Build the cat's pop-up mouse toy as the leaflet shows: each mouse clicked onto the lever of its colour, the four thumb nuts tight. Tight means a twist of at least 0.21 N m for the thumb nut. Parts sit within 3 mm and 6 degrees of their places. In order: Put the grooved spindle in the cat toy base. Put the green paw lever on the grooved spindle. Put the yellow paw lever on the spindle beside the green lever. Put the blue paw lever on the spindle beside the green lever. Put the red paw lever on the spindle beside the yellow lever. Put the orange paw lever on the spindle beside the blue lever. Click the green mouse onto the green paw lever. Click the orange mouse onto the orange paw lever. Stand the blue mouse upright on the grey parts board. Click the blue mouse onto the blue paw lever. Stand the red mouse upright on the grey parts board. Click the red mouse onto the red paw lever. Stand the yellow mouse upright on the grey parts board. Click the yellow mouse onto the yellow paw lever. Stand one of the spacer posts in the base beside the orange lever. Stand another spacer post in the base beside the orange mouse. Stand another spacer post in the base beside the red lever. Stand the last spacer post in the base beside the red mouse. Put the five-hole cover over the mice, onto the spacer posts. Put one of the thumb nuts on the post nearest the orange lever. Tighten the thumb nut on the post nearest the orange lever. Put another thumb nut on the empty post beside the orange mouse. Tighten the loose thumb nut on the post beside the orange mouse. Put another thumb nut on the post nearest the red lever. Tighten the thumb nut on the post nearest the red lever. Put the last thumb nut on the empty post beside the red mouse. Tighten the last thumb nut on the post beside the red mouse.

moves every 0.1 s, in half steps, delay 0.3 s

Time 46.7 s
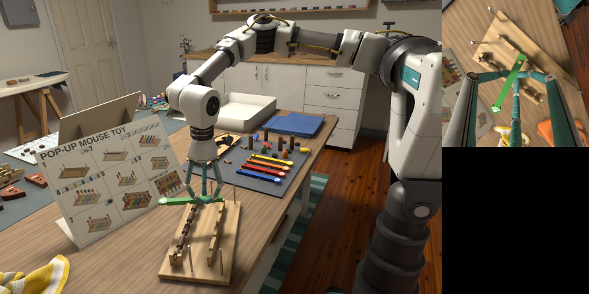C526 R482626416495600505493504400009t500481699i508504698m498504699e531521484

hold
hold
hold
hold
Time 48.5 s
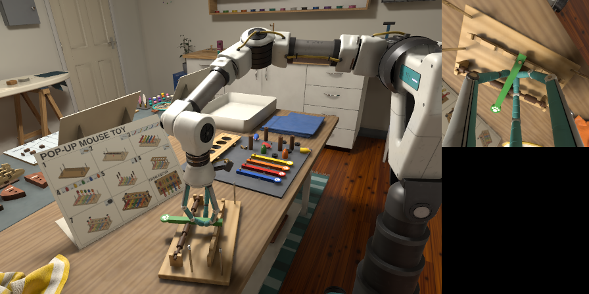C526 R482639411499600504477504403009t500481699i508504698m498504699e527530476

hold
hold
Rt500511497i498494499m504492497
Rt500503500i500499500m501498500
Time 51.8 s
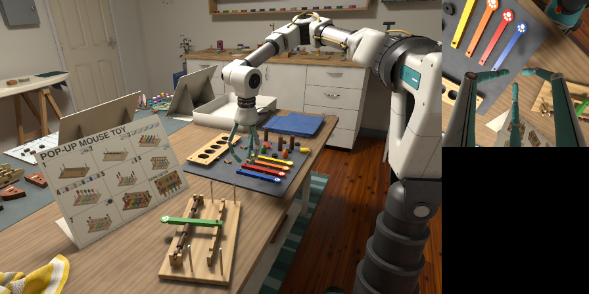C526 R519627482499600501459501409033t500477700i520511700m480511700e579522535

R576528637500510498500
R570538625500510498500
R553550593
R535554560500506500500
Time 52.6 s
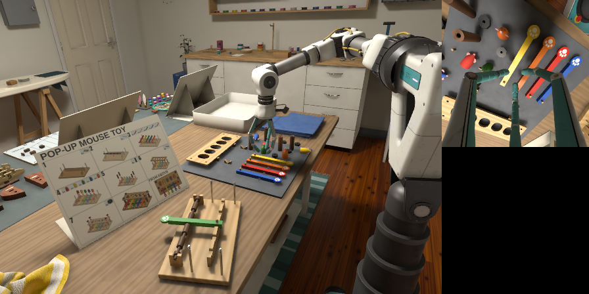C526 R540639521500600499450499413033t500477700i520511700m480511700e621537546

hold
R500514498
R498532498
R498546498
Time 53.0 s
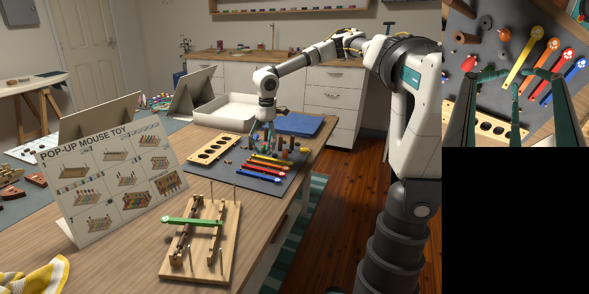C526 R541640522500600500450500414033t500477700i520511700m480511700e621538546

R500546498500498500500t500503500i497499500m503498500
R500532498t500506500i496497500m505497500
Ri496497500m505497500
Rt500506500i496497500m505497500
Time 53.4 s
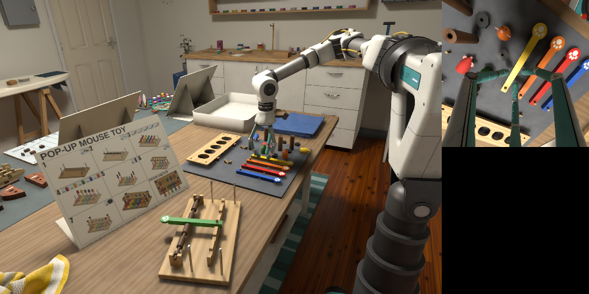C526 R540646522500600500450500414033t500477700i520511700m480511700e619538546

Rt500501500i495498500m501499500
Ri495497500
Ri495497499
Ri495496499
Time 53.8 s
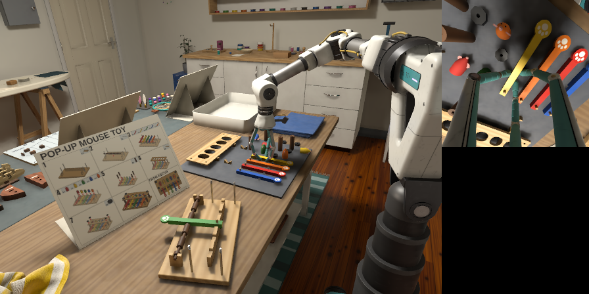C526 R540649522500600500450500413021t500482700i515509700m486509700e618539546

hold
Ri500499500
Rt500507498i496496498m507496498
Rt500512496i490492495m513492495
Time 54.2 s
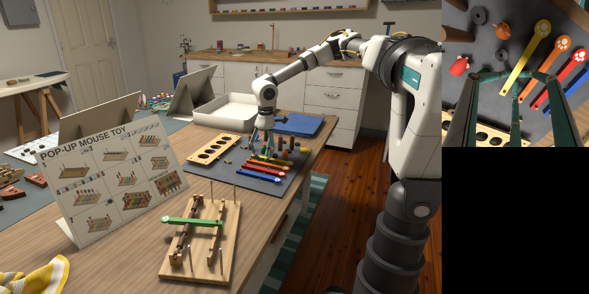C526 R540649522500600500450500413019t500481700i510507700m486508700e618539546

Rt500515495i485489493m516490493
Rt500515495i489489495m509491496
Rt500514495i491491495m508492496
hold
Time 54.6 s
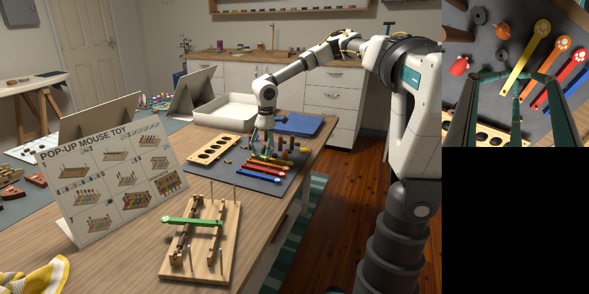C526 R540649522500600500450500413011t500482700i505507698m493507698e618539546

Ri491490496
hold
hold
hold
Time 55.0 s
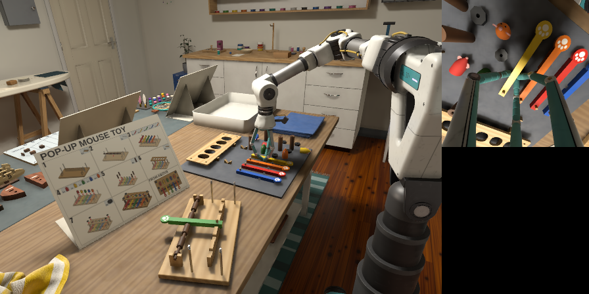C526 R540649522500600500450500413010t500483699i504507697m494507697e618539546

hold
R502474496
R500448492500496500500
R488424474500476502500
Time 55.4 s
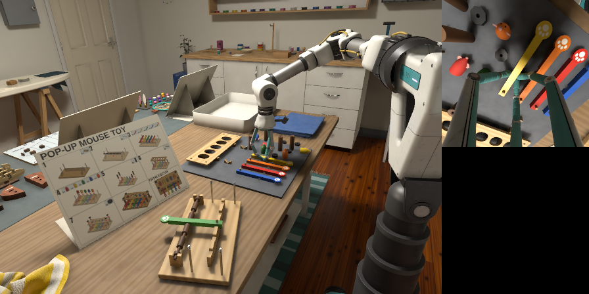C526 R540649522500600500450500413010t500483699i504507698m494507697e618539546

R471414450500450502500
R455428425500422502500t500513496i492489495m508491496
R445448407500406502500
R441464399502396502500
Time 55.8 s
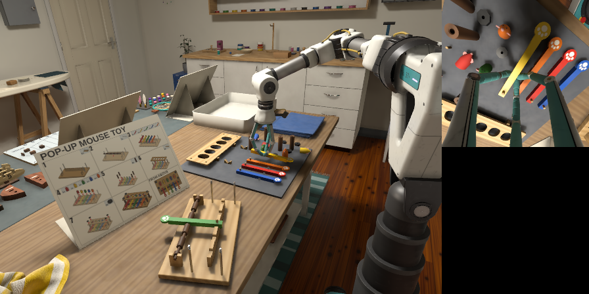C526 R539641520499600500456500410010t500483699i504507698m494507697e619538546

R441472397502392502500e400474485
R441472395502392502500e400474481
R441474395500392502500
R441474395500392502500
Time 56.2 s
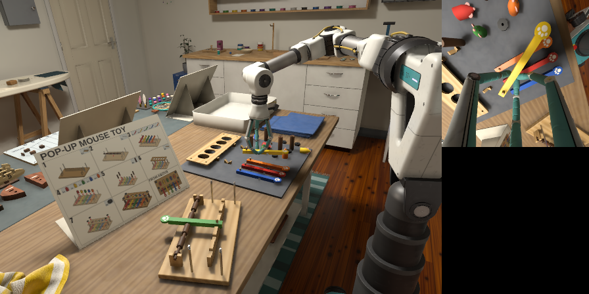C526 R529632503498600500516500401009t500483699i504507698m494507697e605534544

R441474395500392504500
R441474395502390504500
R441474395502390504500e403482455
R439474395502392504500
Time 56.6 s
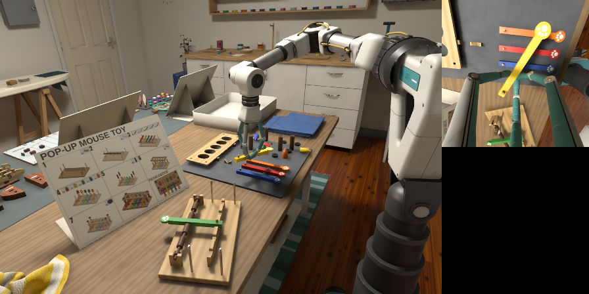C526 R520629489498600499565501424009t500483699i504507698m494507697e591531541

R441474395502392504500i492488495
R441474395502392504500
R441474397504390506500
R441474395504390506500e419488435
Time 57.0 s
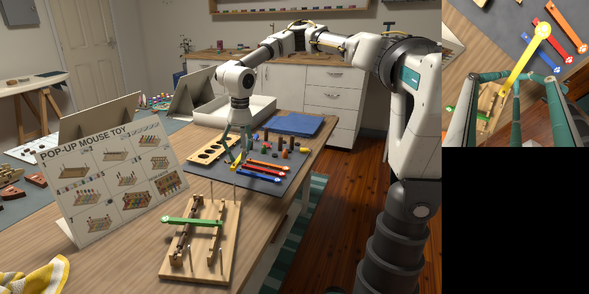C526 R510625472497600499597503476009t500483699i504507698m494507697e574528534

R441474395504392506500
R441474395504392504500
R441478395504392504500
R441482397504390506500
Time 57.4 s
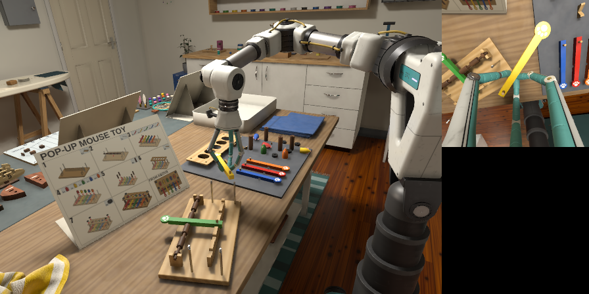C526 R499621455495600499592505538009t500483699i504506698m494506697e559526523

R443494399504394506500i492487495m507491496
R451534413504410506500
R463576432504430504500
R477596458502456504500
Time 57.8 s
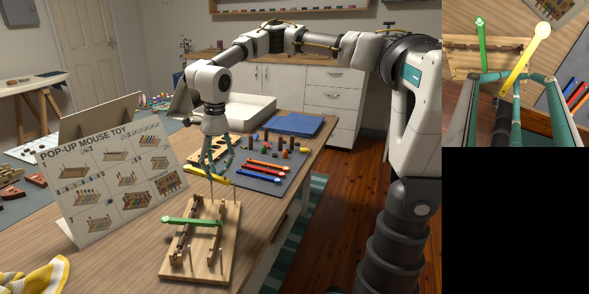C526 R489618438495600498553505585009t500483699i504506698m494506697e546525510

R490586480e482546478
R498556492
hold
hold
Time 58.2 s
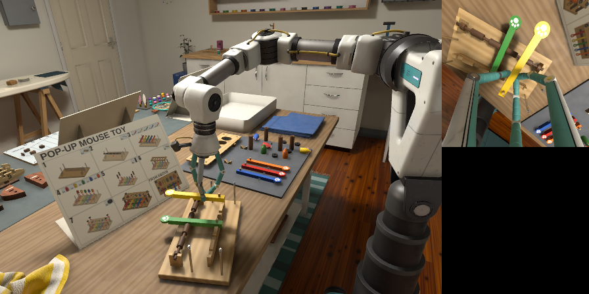C526 R483629427494600498518503598009t500482699i504506698m494506697e537532499

R502500498
hold
hold
hold
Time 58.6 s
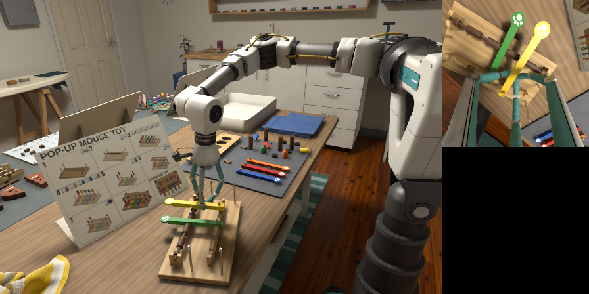C526 R482635427493600497516504599009t500482699i504506698m494506697e536535498

R502498498500498500500m506491497
R502502500494496500500
R502504502490496498500
R502508504490496498500
R502510502
R502512500
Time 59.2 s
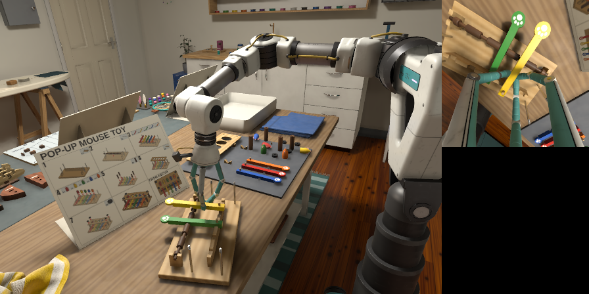C526 R482635427493600496515505599009t500482699i504506698m494506697e537536499

R502510498
R502510498
R502512498
R502512498
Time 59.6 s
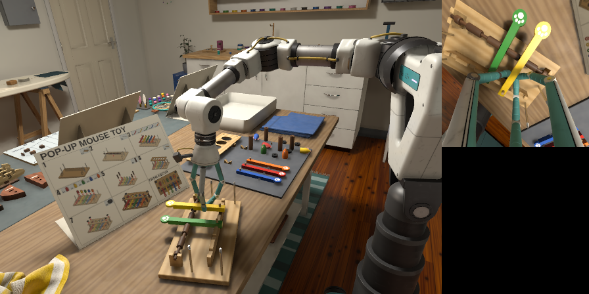C526 R483637427494599492513509599009t500482699i504506698m494506697e538538501

R502512498
R502512498i493487495
R502510498
R500506498
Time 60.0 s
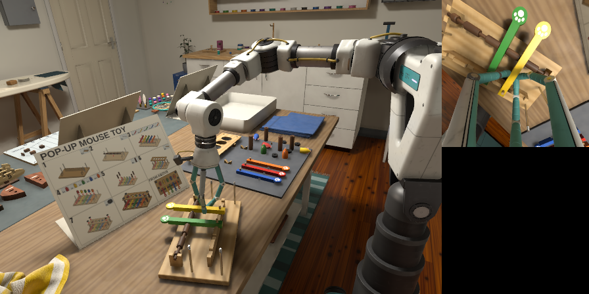C526 R483639427494599492513509599009t500482699i504506698m494506697e538539501

hold
hold
Rt500511497i495491497m504494498
Rt500504499i498497499m501498499
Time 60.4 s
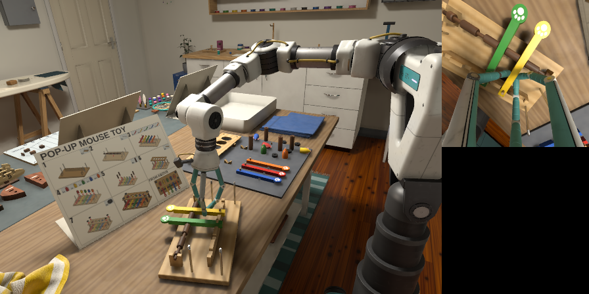C526 R483641427494599492513509599009t500482699i504505698m494505697e538540501

Rt500499500i501500500m499500500
Rt500499500i501501500m499501500
Rt500499500i502501500m498501500
Rt500498500i502501500m498501500
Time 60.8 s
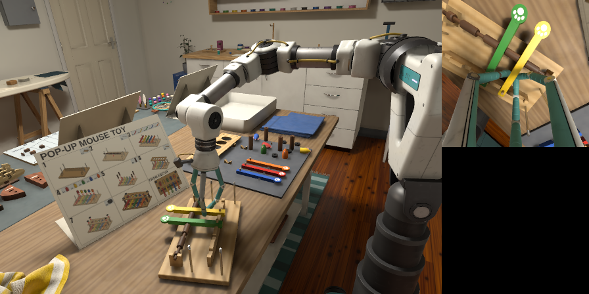C526 R482641427494599492513509599010t500481700i504506698m494506697e538541501

Rt500495500i507503501m493503501
Ri511504501m492503501
Rt500499500i510503501m492503501
Rt500503500
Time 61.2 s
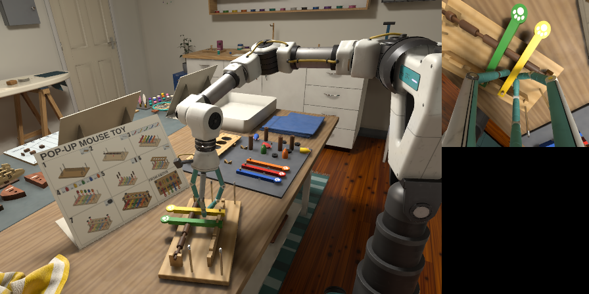C526 R482641427494599492513509599015t500479700i506507698m492507698e538541501

R502494498i503500501m497501501
R502474498
R504448498
R508410506500502500500
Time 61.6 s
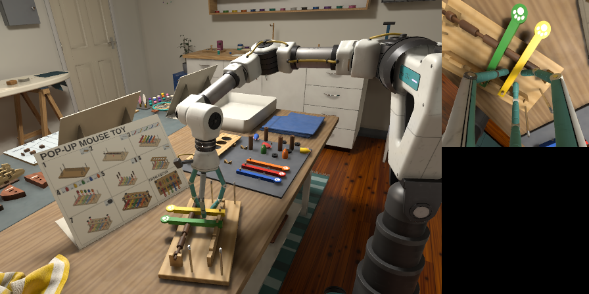C526 R482641427494599492513509599030t500476700i517511699m483511699e538541501

R516388520500504500500t500499500i501500500m499500500
R533396550502510498500
R553424581502514496500e561454573
R569466605504518494500e575472585
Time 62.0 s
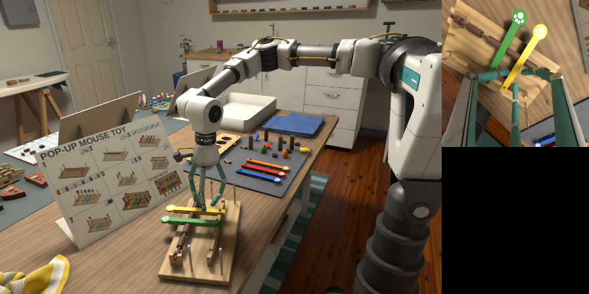C526 R483634428494599492513509599031t500478700i519511700m481511699e539537502

R578498617504520494500e587492593
R582520621504522494500e591506589
R580530621504522494500e595514585
R580530623504522494500e601512579
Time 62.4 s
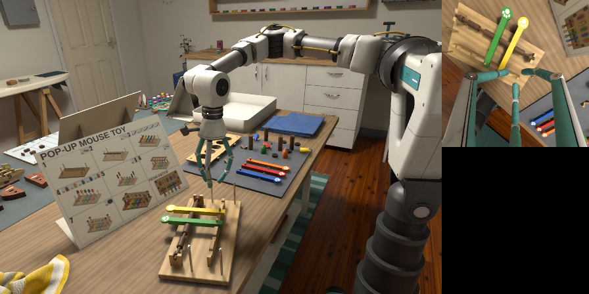C526 R490621439494600493520508598033t500477700i520511700m480511699e547529513

R580530621504522496500e609514575
R580530621506522496500e609514567
R582534621506522496500e613516560
R580542617506522494500
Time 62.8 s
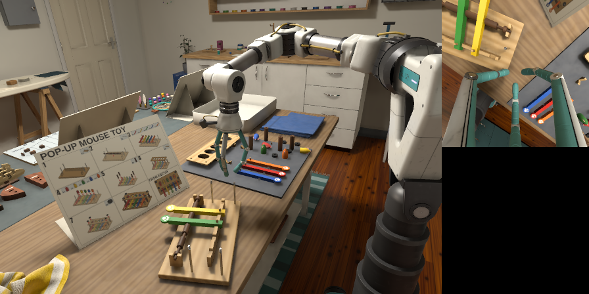C526 R503625460496600495532506594033t500477700i520511700m480511699e563530527

R573548609504520496500
R555556581504514496500
R537558554504510498500
R516542526
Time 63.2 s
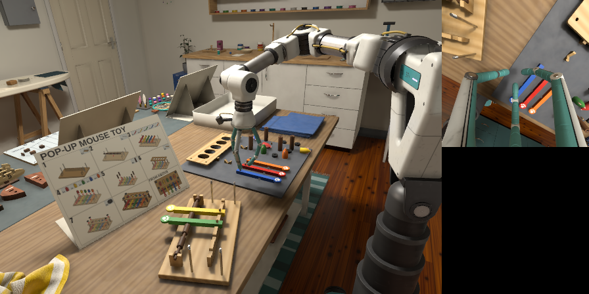C526 R518632483498600498546502589033t500477700i520511700m480511699e586533540

hold
hold
R502500498500500500500
R502498498
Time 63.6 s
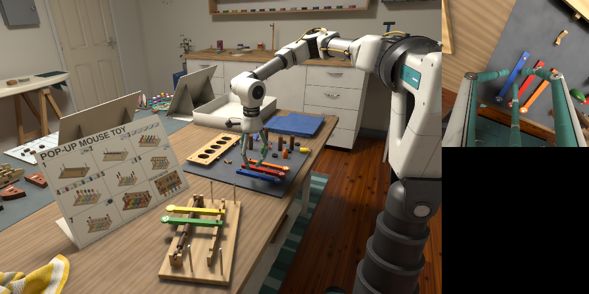C526 R523640492499600500551501586033t500477700i520511700m480511699e591536541

hold
hold
R502512498
R502528500502498498500
R502542500
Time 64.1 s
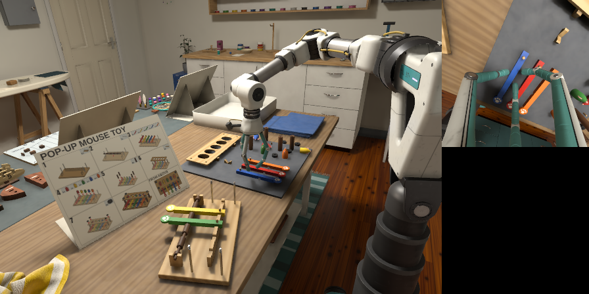C526 R524641492500600500551500586033t500477700i520511700m480511699e591537541

R500542500t500504500i497499500m502499500
R502530498t500506500i495498500m504498500
R502514498t500506500i495497500m504498500
R502504498t500506500i495497500m504498500
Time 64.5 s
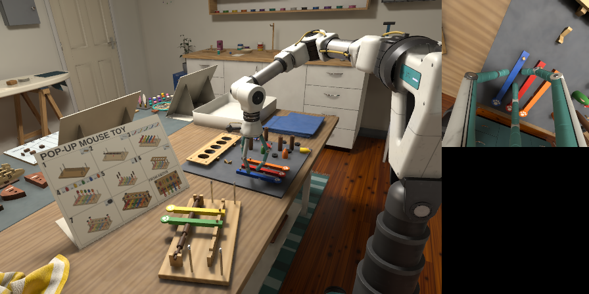C526 R524645493500600500550500586033t500477700i520511700m480511699e590538541

Rt500501500i495497500m504497500
Ri495496499m500499500
Rt500500499i495496499
Rt500507498i497497498m504497498
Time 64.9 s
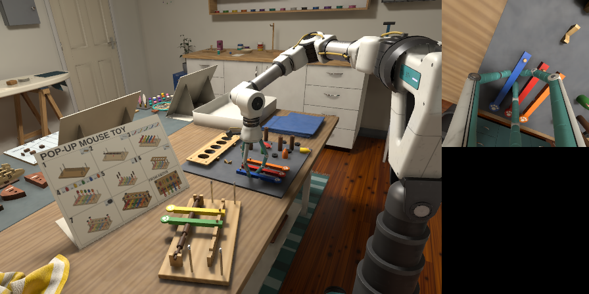C526 R524649493501600500550499587022t500483700i515509700m485510700e589540541

Rt500512496i492494496m511493496
Rt500516495i487491494m515491494
Rt500516495i488489495m511490496
Ri494488497m504490498
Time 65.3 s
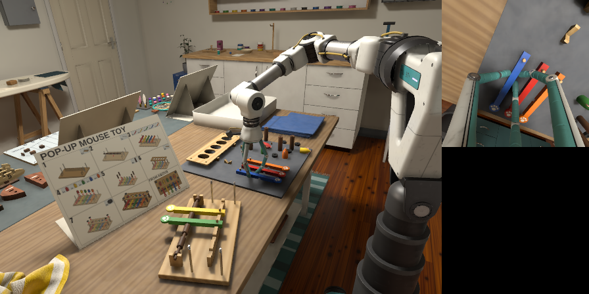C526 R524649493501600500550499587019t500482700i511508700m486509699e589540541

Rt500514495i496488497m503490498
Ri497487497m503489498
hold
Ri498488497m502489497
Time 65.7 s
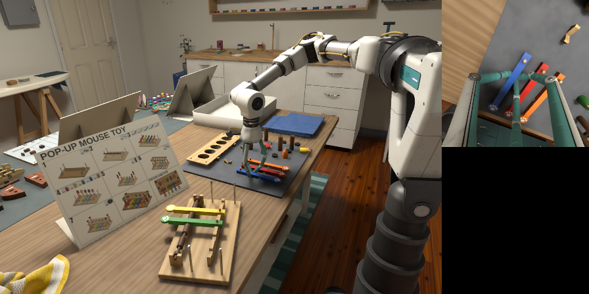C526 R524649493501600500550499587010t500484699i504508698m494507697e589540541

R502488498
R502464498t500516495i498488497m500490498e510482504
R500432498
R500394496i500488498m500490498
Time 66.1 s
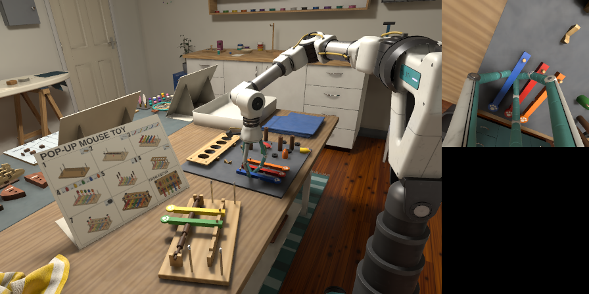C526 R524649493501600500550499587010t500483699i505506698m494506698e589540541

R498370490500506500500
R490358472500520500500
R477374448500542500500e476454490
R461414413500570500500
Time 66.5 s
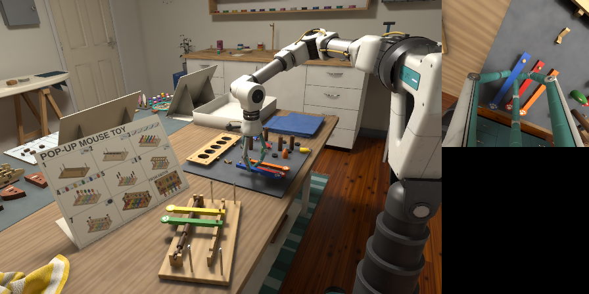C526 R524640493500600500550500587010t500482700i505506698m493506697e591536541

R448456387502592500500
R442490371502604500500
R440506367502610502500t500517495m499489499e375490434
R438510365500612504500e379494426
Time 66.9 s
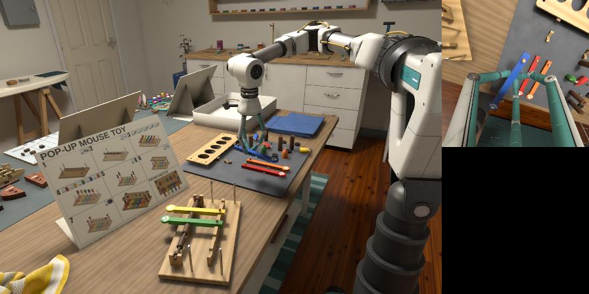C526 R520620486499600500566500575010t500482700i505506698m493506697e588529540

R438510365500612506500e385492418
R440512365500612506500e389498410
R440512365498612506500e395500401
R440514365498612506500
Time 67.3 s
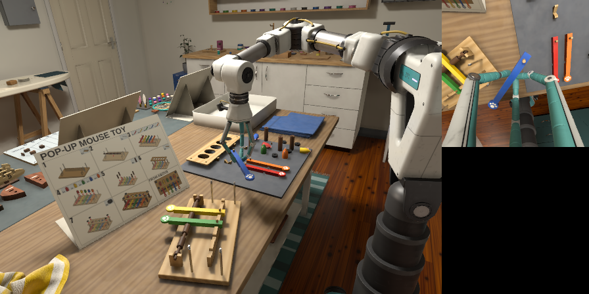C526 R510619465500600502597500524010t500482700i505506698m493505698e566526529

R438514367498612506500
R440514367498612506500
R440514365498612506500
R438512365498612506500
